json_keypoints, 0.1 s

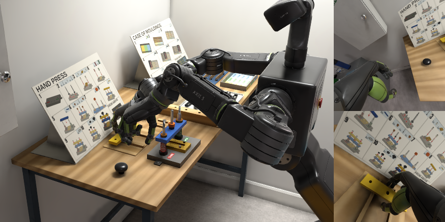R 602 67 28, 0 0 -100, 100 -1 0, 50, tips 15 14 125, 24 79 125, 6 80 125, -10 40 66, -21 39 59. L 348 418 235, 1 0 -100, -94 -34 -1, 36, tips 14 -21 124, 24 -72 125, 6 -72 126, -10 -40 66, -21 -39 60. Base. Camera -162 1338 828, 38 -82 -43, -90 -43 2
{"right": {"points": [601.7, 67.5, 148.4, 567.1, 67.5, 28.2, 637.5, 66.5, 28.5], "thumb": [14.8, 14.1, 124.7], "index": [23.7, 79.4, 125.2], "middle": [5.9, 79.6, 125.0], "ring": [-9.8, 40.0, 66.1], "little": [-20.8, 38.9, 59.4]}, "left": {"points": [347.7, 418.1, 355.0, 322.3, 408.6, 234.8, 374.6, 427.6, 235.1], "thumb": [14.5, -21.4, 124.2], "index": [23.7, -72.0, 125.3], "middle": [5.8, -72.0, 125.6], "ring": [-9.9, -40.3, 66.1], "little": [-21.4, -39.1, 59.6]}, "base": [0.0, 0.0, 0.000]}

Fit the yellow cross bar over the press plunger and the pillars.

{"right": {"points": [601.4, 67.7, 148.6, 567.8, 67.6, 28.4, 636.5, 66.7, 28.9], "thumb": [14.8, 17.1, 124.2], "index": [23.7, 76.9, 125.2], "middle": [5.9, 77.7, 125.0], "ring": [-9.9, 40.0, 66.3], "little": [-20.9, 38.8, 59.1]}, "left": {"points": [347.7, 418.3, 354.8, 322.4, 408.9, 234.7, 374.4, 427.8, 235.0], "thumb": [14.6, -20.5, 124.3], "index": [23.6, -72.3, 125.3], "ring": [-9.9, -39.9, 66.0], "little": [-21.2, -39.1, 59.6]}, "base": [0.0, -0.2, 0.000]}
